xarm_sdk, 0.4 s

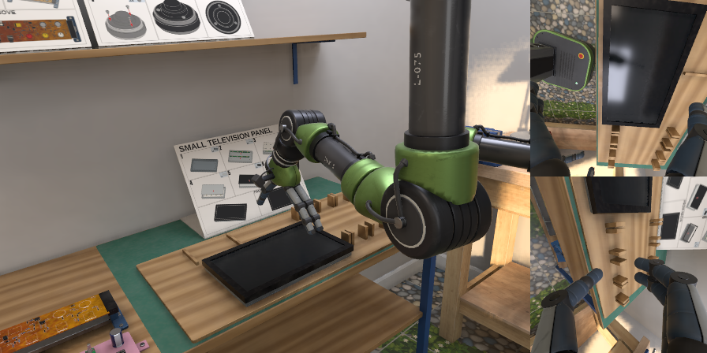R 440 -27 121, 69 18 -70, 68 17 71, 44, tips 0 -31 146, 12 30 147, -12 30 147. L 450 254 162, 0 0 -100, 97 25 0, 126, tips 0 101 128, 12 -102 129, -12 -102 129. Base. Camera -316 576 556, 89 -32 -33, -36 -93 -6
right.set_servo_cartesian([439.7, -27.2, 120.8, 134.8, -0.2, 104.2])
right.set_gripper_position(296)
right.move_thumb(0.0, -31.1, 145.5)
right.move_index(11.5, 30.1, 146.6)
right.move_middle(-11.5, 29.7, 146.8)
left.set_servo_cartesian([450.2, 254.1, 161.8, -180.0, 0.0, 104.3])
left.set_gripper_position(850)
left.move_thumb(0.0, 100.7, 128.4)
left.move_index(11.5, -101.7, 129.0)
left.move_middle(-11.5, -101.8, 128.9)
base.move(0.0, 0.0, 0.0)

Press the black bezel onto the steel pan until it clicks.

finish()
